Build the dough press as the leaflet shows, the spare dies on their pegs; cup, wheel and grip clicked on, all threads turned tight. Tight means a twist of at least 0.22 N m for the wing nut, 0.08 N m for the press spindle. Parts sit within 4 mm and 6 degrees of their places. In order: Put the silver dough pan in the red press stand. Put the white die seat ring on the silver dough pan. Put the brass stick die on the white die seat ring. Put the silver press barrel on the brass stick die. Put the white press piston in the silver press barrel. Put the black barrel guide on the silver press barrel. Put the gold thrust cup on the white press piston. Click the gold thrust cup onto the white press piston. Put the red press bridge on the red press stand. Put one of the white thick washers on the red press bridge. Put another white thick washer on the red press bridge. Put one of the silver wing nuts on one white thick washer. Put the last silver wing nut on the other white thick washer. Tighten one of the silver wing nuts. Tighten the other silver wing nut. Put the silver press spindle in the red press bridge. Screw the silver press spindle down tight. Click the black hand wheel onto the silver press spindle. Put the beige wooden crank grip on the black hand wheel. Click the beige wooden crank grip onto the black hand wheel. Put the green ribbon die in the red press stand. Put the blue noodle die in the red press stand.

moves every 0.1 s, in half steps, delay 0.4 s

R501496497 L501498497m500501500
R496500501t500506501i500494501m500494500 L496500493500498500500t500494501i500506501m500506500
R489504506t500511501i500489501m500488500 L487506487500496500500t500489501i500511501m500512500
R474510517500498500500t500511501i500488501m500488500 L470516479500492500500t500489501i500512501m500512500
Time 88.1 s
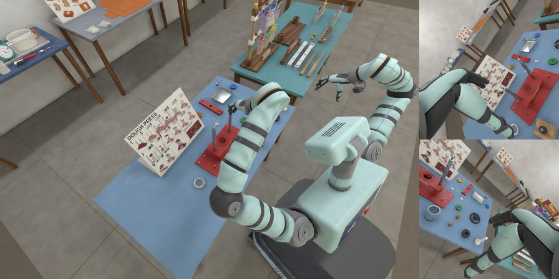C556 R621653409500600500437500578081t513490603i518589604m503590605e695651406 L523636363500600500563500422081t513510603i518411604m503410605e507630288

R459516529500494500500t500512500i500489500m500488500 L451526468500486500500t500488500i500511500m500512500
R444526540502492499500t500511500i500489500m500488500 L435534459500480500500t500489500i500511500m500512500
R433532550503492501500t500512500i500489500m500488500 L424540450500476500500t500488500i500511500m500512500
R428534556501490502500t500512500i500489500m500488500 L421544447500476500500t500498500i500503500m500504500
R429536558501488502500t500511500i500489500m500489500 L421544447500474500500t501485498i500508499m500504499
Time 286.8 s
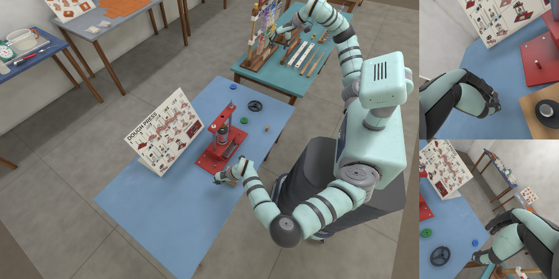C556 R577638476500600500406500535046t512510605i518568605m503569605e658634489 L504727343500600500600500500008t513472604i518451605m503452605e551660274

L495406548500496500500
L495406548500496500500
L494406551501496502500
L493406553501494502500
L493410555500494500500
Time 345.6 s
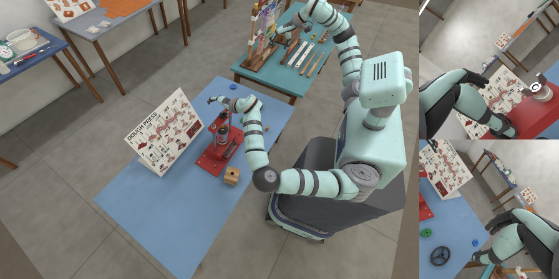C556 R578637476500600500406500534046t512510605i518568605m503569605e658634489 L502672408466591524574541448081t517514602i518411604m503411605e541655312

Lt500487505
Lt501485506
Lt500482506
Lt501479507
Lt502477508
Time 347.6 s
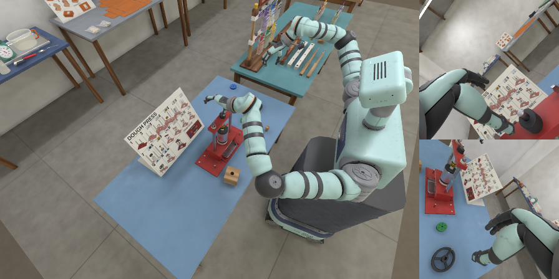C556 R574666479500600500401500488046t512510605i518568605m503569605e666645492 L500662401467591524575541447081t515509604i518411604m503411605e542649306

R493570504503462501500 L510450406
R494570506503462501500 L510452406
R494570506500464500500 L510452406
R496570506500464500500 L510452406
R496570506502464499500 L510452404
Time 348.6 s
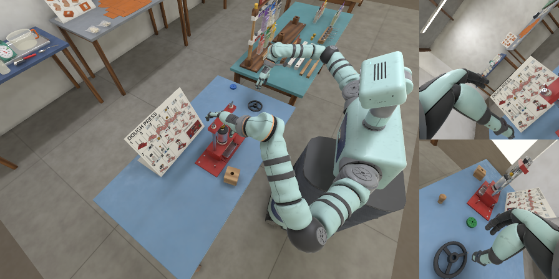C556 R570707483500600499434500425046t512510605i518568605m503569605e656666494 L504636354466591524574541447081t513510603i518411604m503411605e559640268

R497558503502470499500 L502492487
R500546500502476499500 L503496495
R502528499500486500500
R502512499501492502500
R502504499
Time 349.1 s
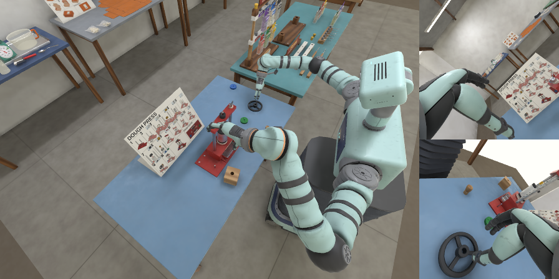C556 R568728485500600499464499407046t512510605i518568605m503569605e644679491 L505628338467591524575541447081t513510603i518411604m503411605e567638260

hold
hold
hold
hold
hold
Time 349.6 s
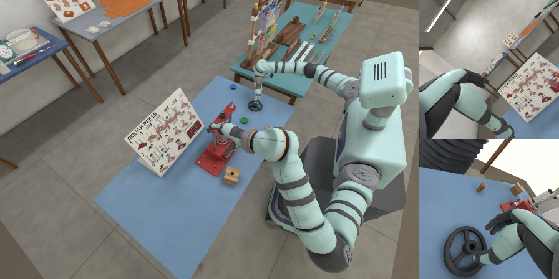C556 R568736485500600500477499403046t512510605i518568605m503569605e639684488 L505628337467591524575541447081t513510603i518411604m503411605e567638260

L503496501
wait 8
R499522498t500502500i500499500m500499500
R499546498t500506500i500495500m500495500
R499546498
R499534498502500499500t500505500i500495500m500495500
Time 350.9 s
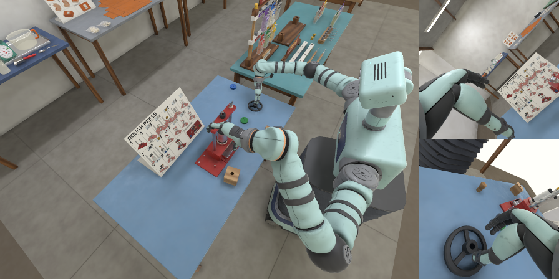C556 R568736485500600500477500403046t512510605i518568605m503569605e639684488 L505628337467591524575541447081t513510603i518411604m503411605e567638260

R501522497t500505500i500495500m500495500
R503512497t500505500i500495500m500495500
Rt500505500i500495500m500495500
R502500499t500505500i500495500m500495500
Rt500506499i500495500m500495500
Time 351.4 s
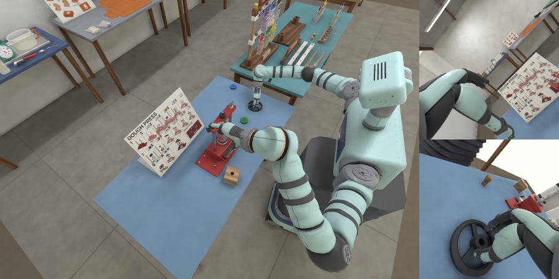C556 R567746485500600500477500403036t512515605i518564605m503564605e637689486 L505628338467591524575541447081t513510603i518411604m503411605e567638260

Rt500506499i500499500m500495500
Rt500507500m501500500
Rt501504499i500496499m500499499
Rt501511497i499490497m500496498
Rt502518494i499485496m500492497
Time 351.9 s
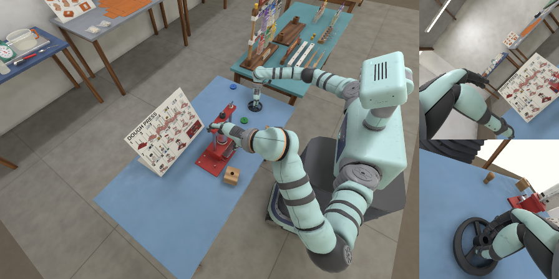C556 R567747485500600500477501403024t512521605i518557606m503556605e637690486 L505628337467591524575541447081t513510603i518411604m503411605e567638260

Rt502520493i499485495
Rm501493498
hold
hold
Ri499486496
hold
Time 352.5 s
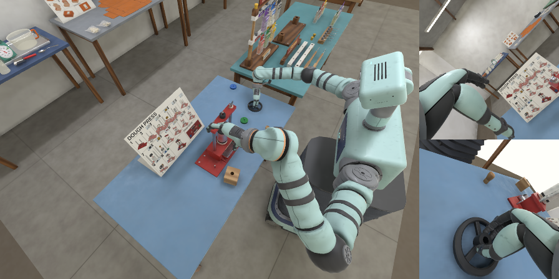C556 R567748485500600501477501403020t513523604i518556605m503555605e637690486 L505628337467591524575541447081t513510603i518411604m503411605e567638260

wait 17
R502488499e497490503
R502478499
R502478499498504501500t501514496i499490497m500495498
R500480500500508500500 L504496499
R496478499500514500500t501515496
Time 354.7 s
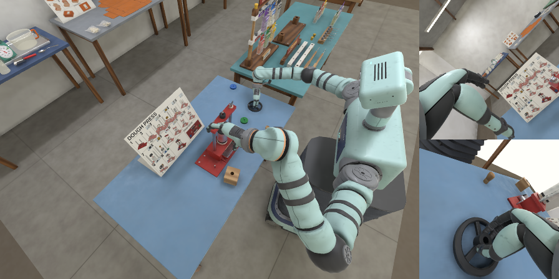C556 R567747485500600500477500403020t513523604i518555605m503555605e637690486 L505628337467591524575541447081t513510603i518411604m503411605e567638260

R489472498500522500500t501517495i499488496m500494498
R480462498500530500500t501519494i499487496 L502498499
R473452496500534500500t502520494m501493498
R470450498500536500500
R468450498499536503500
